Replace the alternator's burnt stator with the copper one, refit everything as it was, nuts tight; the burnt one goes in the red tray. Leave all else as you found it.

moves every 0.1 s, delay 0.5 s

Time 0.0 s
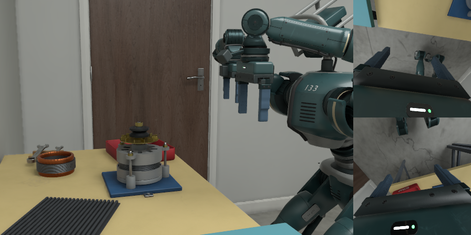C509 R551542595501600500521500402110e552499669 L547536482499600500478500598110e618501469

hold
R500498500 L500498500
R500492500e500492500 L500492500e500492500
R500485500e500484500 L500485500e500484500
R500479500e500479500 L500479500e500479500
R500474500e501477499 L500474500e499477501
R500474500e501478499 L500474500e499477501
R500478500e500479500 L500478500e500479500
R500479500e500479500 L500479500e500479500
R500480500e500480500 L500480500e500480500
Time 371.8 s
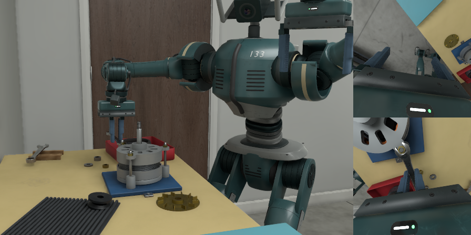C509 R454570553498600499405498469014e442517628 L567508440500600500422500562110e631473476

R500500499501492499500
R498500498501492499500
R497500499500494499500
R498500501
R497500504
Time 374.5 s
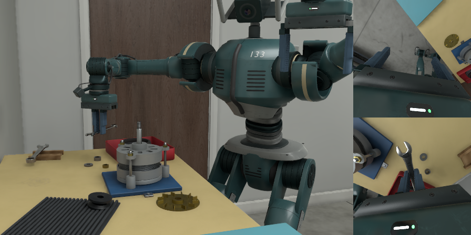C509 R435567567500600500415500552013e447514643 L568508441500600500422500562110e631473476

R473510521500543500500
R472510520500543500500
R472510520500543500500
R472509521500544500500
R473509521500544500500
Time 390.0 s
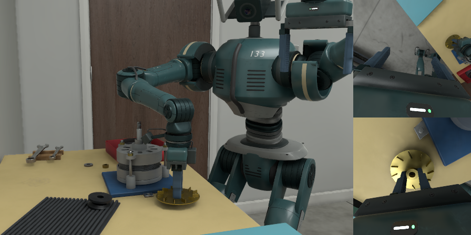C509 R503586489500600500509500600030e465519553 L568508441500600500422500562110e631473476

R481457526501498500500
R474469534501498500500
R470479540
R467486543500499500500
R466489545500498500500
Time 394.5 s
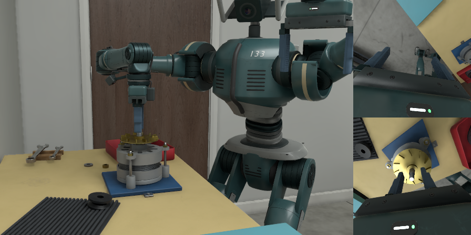C509 R474548526500600499500501600045e442504593 L568508441500600500422500562110e631473476

R484527463500501500500
R484533462500502500500
R484534462
R484535462499501500500
R484535462499501500500
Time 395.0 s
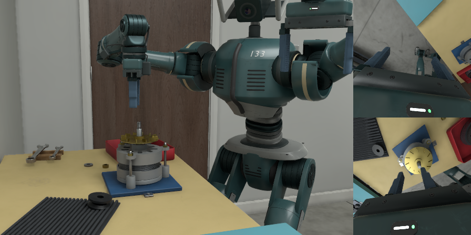C509 R470538517500600500504500600045e445500584 L568508441500600500422500562110e631473476

R484535462499502501500
R485534463
R486534466499501500500
R488534471499501500500
R492529481
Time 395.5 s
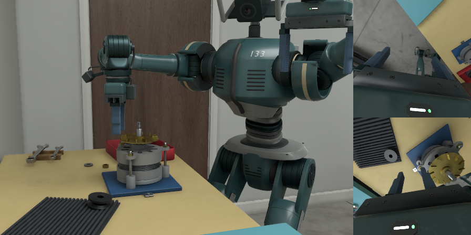C509 R462555497501600501506499600045e452508569 L568508441500600500422500562110e631473476

R496523491500501501500
R498513497
R499505499
hold
hold
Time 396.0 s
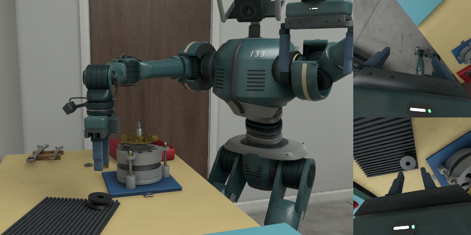C509 R455573480501600500508500600045e464516554 L568508440500600500422500562110e631473476

R500505500500500500528
R501511500
R501514500
R501513500
R501512500
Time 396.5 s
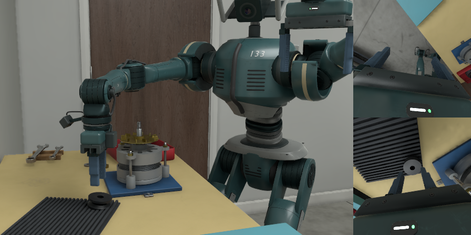C509 R454578479500600500509500600045e466517552 L568508441500600500422500562110e631473476

R501513500
R500514500
R499515500
R500514500
R500513500
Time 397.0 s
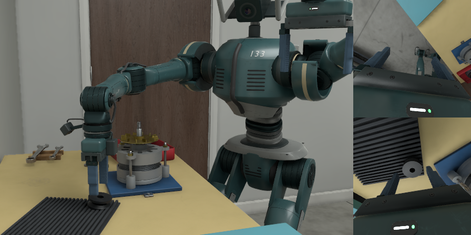C509 R455584479500600500509500600073e467521552 L568508441500600500422500562110e631473476

R500508500
hold
hold
hold
R500500500500500500479
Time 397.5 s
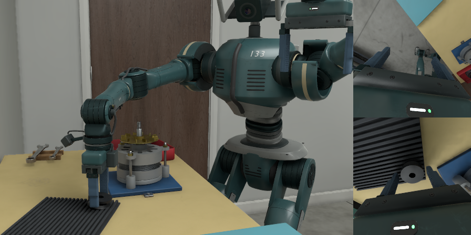C509 R455591479500600500509500600073e468524551 L568508441500600500422500562110e631473476

hold
hold
hold
hold
hold
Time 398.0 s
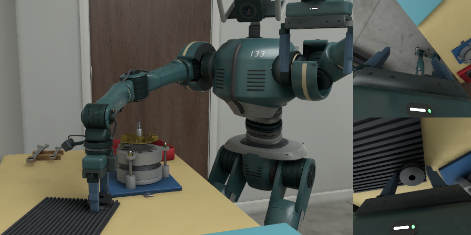C509 R455593479500600500509500600062e468525551 L568508441500600500422500562110e631473476

R500494500
R500483500
R500467499499499500500
R500452500
R500444501500499500500
R502443503500498500500
R505445509
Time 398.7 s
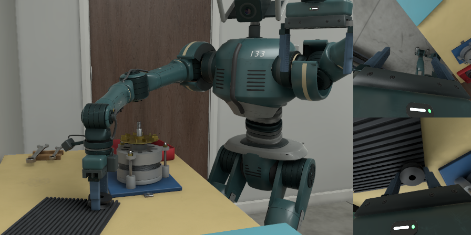C509 R455591479500600501509499600057e468523552 L567508440500600500422500562110e631473476

R508448520500499500500
R512457531500498500500
R516468541501498500500
R520478547501498499500
R521482550e476493542
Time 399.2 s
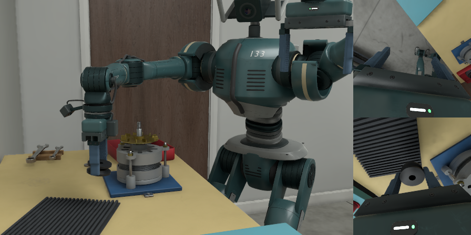C509 R455565479500600500506500600057e462510555 L568508440500600500422500562110e631473476

R521485552501499499500e480492541
R521486552501499499500
R520489547501498500500
R517492540
R513500530500499499500
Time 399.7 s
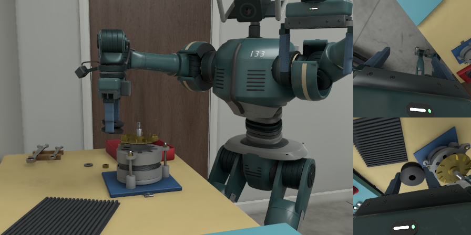C509 R463547499499600499503501600057e449503574 L568508440500600500422500562110e631473476

R508509517500499499500
R504512507
R501507502
hold
hold
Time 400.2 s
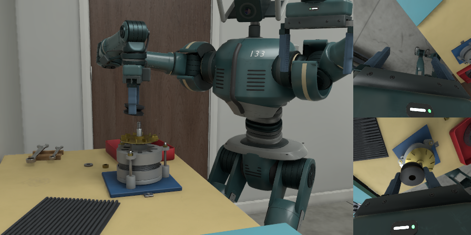C509 R473541523499600500501500600057e443501591 L568508441500600500422500562110e631473476

hold
R500504500
R501509500
R501511500
R500509500
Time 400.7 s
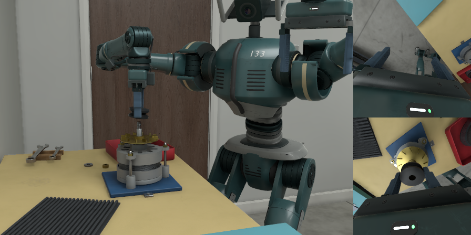C509 R474544527500600500500500600057e442503593 L568508441500600500422500562110e631473476

R500510501
R500513500
R500515500
R500516500
R500515500
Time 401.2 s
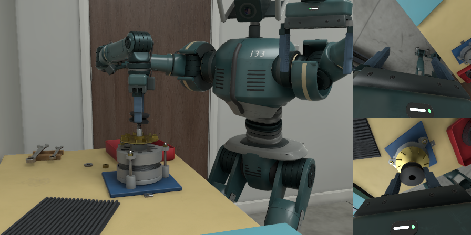C509 R475549526500600500500500600057e442505593 L568508441500600500422500562110e631473476

R500512500
hold
R500503500
hold
hold
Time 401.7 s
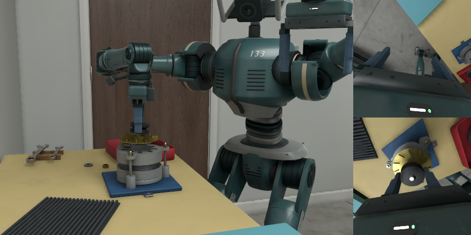C509 R475557526500600500500500600057e441509594 L568508441500600500422500562110e631473476

R500499500
hold
hold
hold
R500500500500500500515
hold
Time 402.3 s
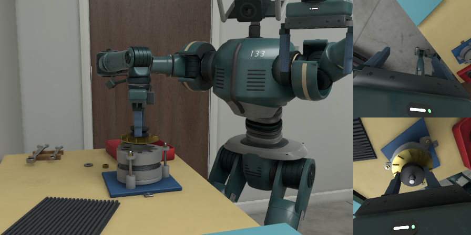C509 R474558527500600500500500600057e441509594 L568508441500600500422500562110e631473476

hold
hold
R500497500
R500488500
R500477501
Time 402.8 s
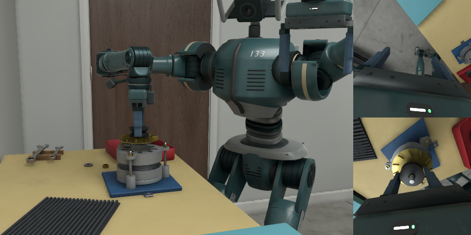C509 R475558526500600500500500600071e441509594 L568508441500600500422500562110e631473476

R499465502
R495462505500501500500
R488472511
R479490518500502500500
R472510525
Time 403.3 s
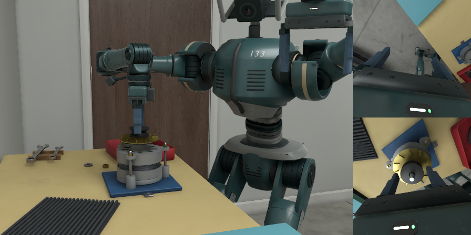C509 R474553527500600500500500600072e442507593 L568508441500600500422500562110e631473476

R467523530500502500500
R466528532
R466529531500501500500
R466528530500501500500
R465528531501502500500
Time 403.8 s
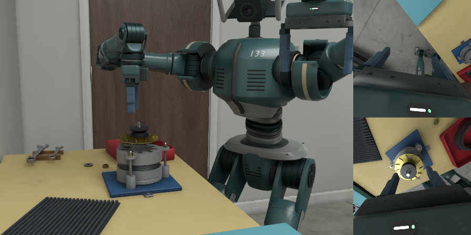C509 R466543534500600500503500600072e440504603 L568508441500600500422500562110e631473476

R465529531
R465529531500501501500
R466528531500501501500
R468529529500502500500
R473532525500502500500
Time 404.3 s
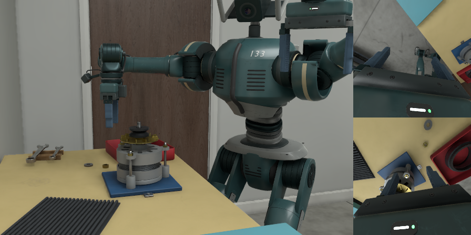C509 R448559551500600500505500600072e441511625 L568508441500600500422500562110e631473476

R479533518
R489529510
R495521504500501500500
R499510501
hold
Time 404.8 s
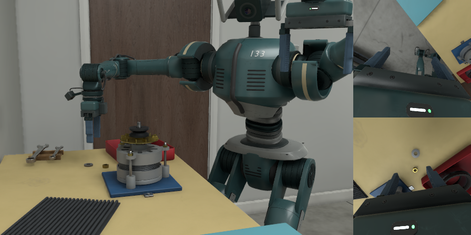C509 R430575567500600500508500600072e446514640 L568508441500600500422500562110e631473476

hold
R500500500
R500502500500500500470
R500507500e499499498
R499511500e499499498
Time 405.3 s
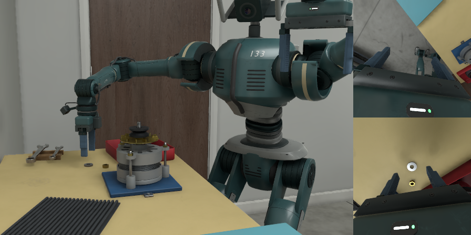C509 R427584570500600500509500600072e446516641 L568508441500600500422500562110e631473476

R499512499e499500498
R500512499
R500512499
R499513500
R499513500
R500511500
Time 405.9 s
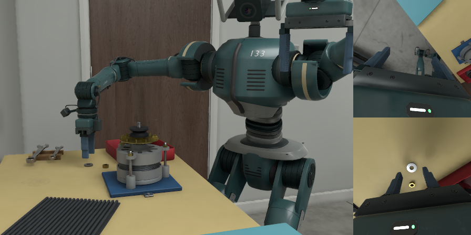C509 R427587570500600500509500600045e446516640 L568508441500600500422500562110e631473476

hold
R500501500
hold
hold
R500501500500500500482
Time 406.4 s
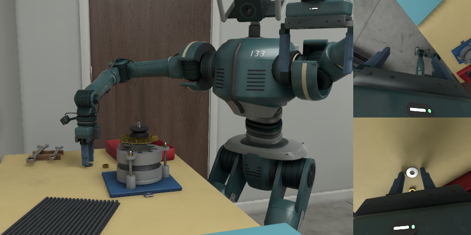C509 R427594570500600500509500600042e445517639 L568508441500600500422500562110e631473476

hold
hold
hold
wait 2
R500497499
R500487499
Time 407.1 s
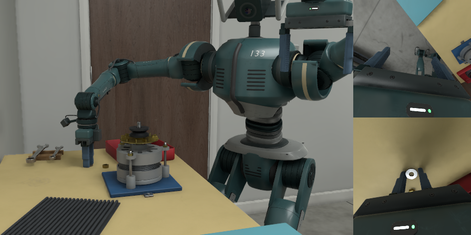C509 R427595570500600501509499600028e445517639 L568508441500600500422500562110e631473476

R501474499
R505461496500499500500
R509454492500498500500
R516454486500498500500
R523458480500498500500
R529464474
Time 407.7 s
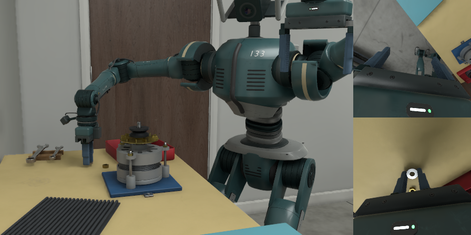C509 R427589569500600500509500600027e446516640 L568508441500600500422500562110e631473476

R531470472501498500500e490493474
R533473470e491492469
R535473469500498500500e492492466
R535473469e493491464 Le500501500
R534474470500498499500e495490463
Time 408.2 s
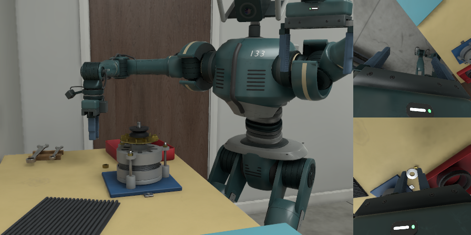C509 R437566560500600500506500600027e444513635 L568508441500600500422500562110e631473476

R533474469e498487458
R534474469500499500500e500487458
R533475470500499500500e503488458
R530479473500498500500e505489461
R525490478e505493470
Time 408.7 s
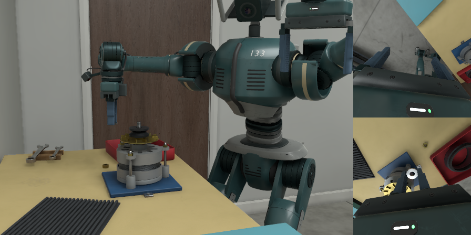C509 R455552544500600500503500600027e440508617 L568508441500600500422500562110e631473476

R518502484499499499500e504497481
R509512491499499499500e502504490
R504515496e500506497
R501510499500499500500e500503499
Re500501500
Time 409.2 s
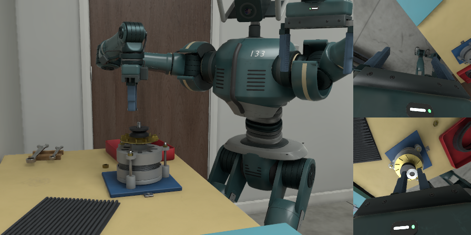C509 R472540529499600501500499600027e442502595 L568508441500600500422500562110e631473476

hold
hold
R500504500
R500509500
R499511500
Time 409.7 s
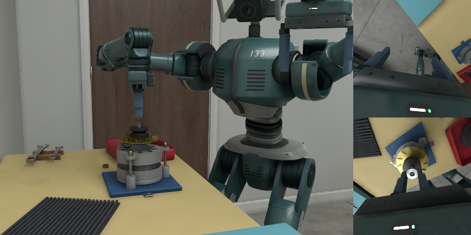C509 R474545527500600500498500600027e442503593 L568508441500600500422500562110e631473476

R499509500
R500509500
R500509500
R500509500
R500509500
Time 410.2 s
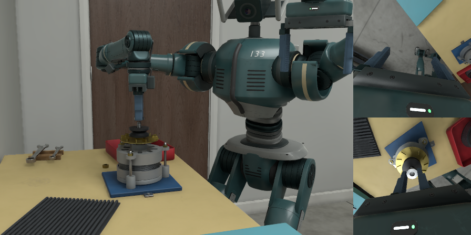C509 R474548526500600500498500600027e442505593 L568508441500600500422500562110e631473476

R500506500
hold
R500502500
hold
R500500500
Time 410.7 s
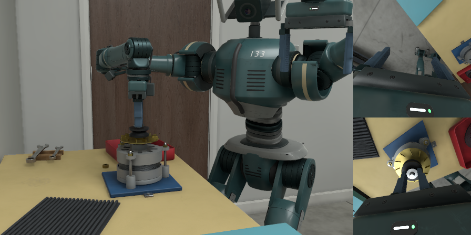C509 R474553526500600500498500600027e442507593 L568508441500600500422500562110e631473476

hold
hold
hold
R500500500500500500515
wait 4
R500492500
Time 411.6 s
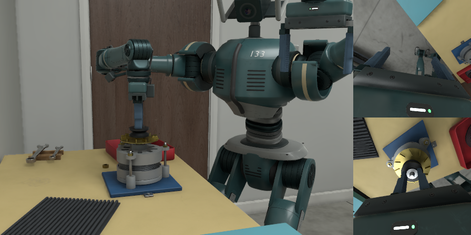C509 R474553526500600500498500600028e442507593 L568508441500600500422500562110e631473476

R500481500500499500500
R499468502500490500500
R497461505500478500500
R491469511500470500500e500481512
R485486518500467501500e497488524
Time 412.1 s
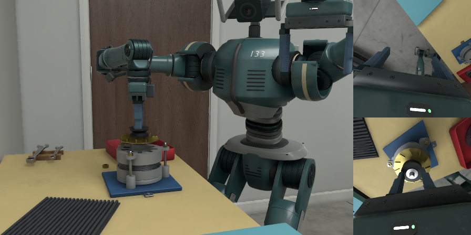C509 R474552527500600500498500600042e442507593 L568508441500600500422500562110e631473476

R479507525500468500500e495503532
R475525529500470500500
R473535531500471500500
R474536531500472500500
R475537531501473501500
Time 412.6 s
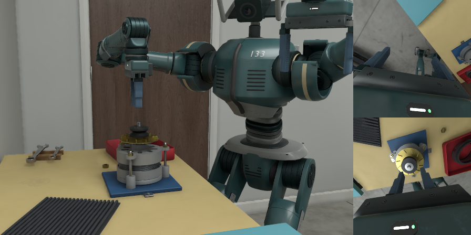C509 R471537531500600500459500591042e441499598 L568508441500600500422500562110e631473476

R474538531501473501500
R474538531500473500500
R474537531500473500500
R477539528500473500500
R481541523500474500500
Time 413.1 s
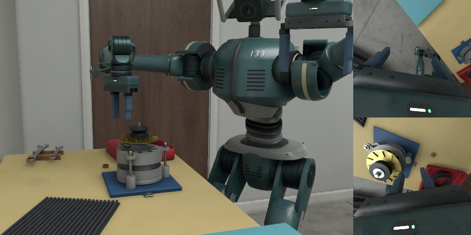C509 R457554547500600500419500558042e440509620 L568508441500600500422500562110e631473476

R488535514500478501500
R494528507500483501500
R498516502500491500500
hold
hold
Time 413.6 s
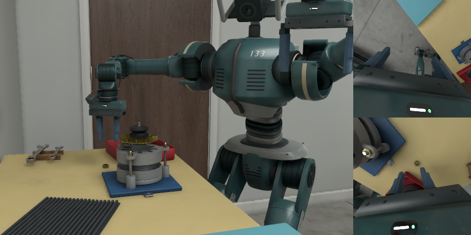C509 R444575563501600500401501512042e445514638 L568508441500600500422500562110e631473476

hold
R500508499500500500488
R500516499
R500520499
R500520499
R500517500
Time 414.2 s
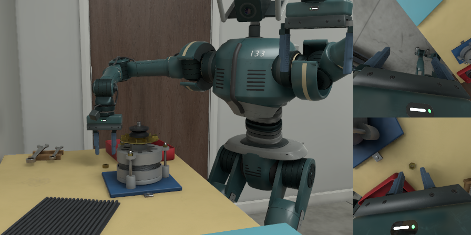C509 R443583565500600500400500496042e445516639 L568508441500600500422500562110e631473476

R499513500
R500508500
hold
hold
hold
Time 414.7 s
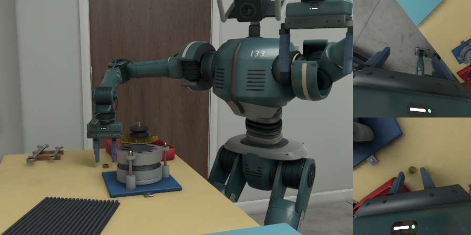C509 R443592564500600500400500496039e445518637 L568508441500600500422500562110e631473476

hold
hold
R500500500500500500470
hold
hold
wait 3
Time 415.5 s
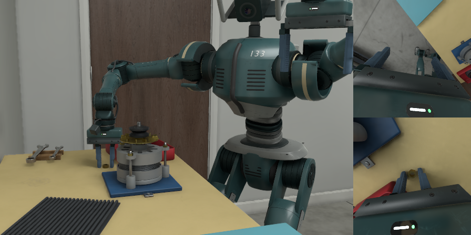C509 R443595565500600500400500496030e445519637 L568508441500600500422500562110e631473476

R500494500500496500500
R500484500500489500500
R500472500500478501500
R500464500500466500500
R501460499500459500500
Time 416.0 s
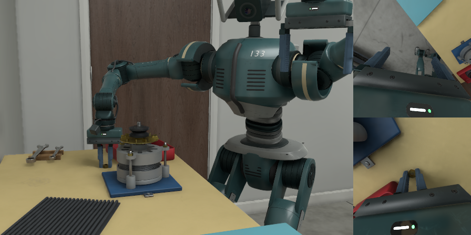C509 R443595565500600500400500496018e445519637 L568508441500600500422500562110e631473476

R503460497500456500500
R506463493501456500500
R509465489501455500500
R512468486500455500500e494492485
R515471483500455500500e493491481
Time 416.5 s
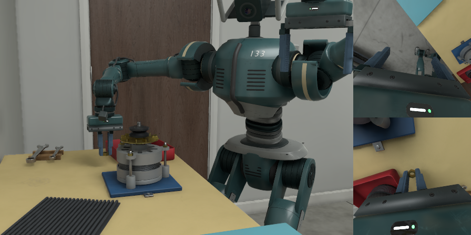C509 R443579564500600499413500451018e445515639 L568508441500600500422500562110e631473476

R518475479500456501500e494493475
R520477475500456501500e493493470
R522478473501456500500
R523479473501456500500
R524479472500456500500
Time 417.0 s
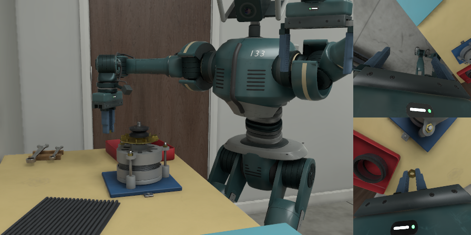C509 R448561558500600500478500402018e443511633 L568507441500600500422500562110e631473476

R524479472500456500500
R523479472500456500500e501489463
R524480471500455500500e503489462
R523482473500457500500e505490464
R520487477500459500500
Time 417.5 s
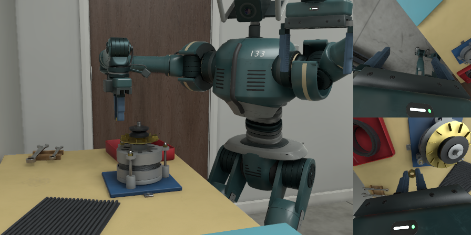C509 R460549544500600500557500418018e440508614 L568508441500600500422500562110e631473476

R514496483500463500500
R508507490500469500500
R503511495500479500500
R501506499499491500500
hold
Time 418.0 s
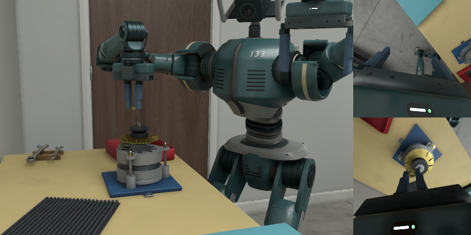C509 R472539529500600500599500484018e442503595 L568508441500600500422500562110e631473476

R500500500500500500500
R500500500
R500504500
R500512500
R500516500
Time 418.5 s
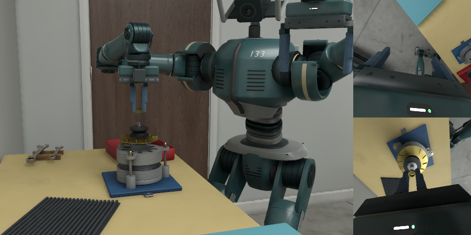C509 R474542527500600500599500516018e442505592 L568508441500600500422500562110e631473476

R500513500
R500509500
R500507500
R500506500
R500506500
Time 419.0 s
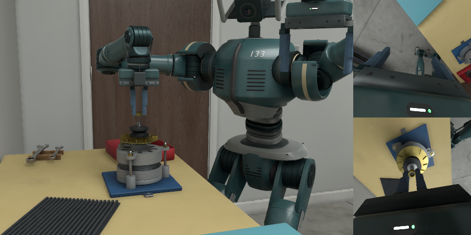C509 R474546526500600500599500516018e442507592 L568508441500600500422500562110e631473476

R500505500
hold
hold
R500502500500522500500
R500502500500544500500
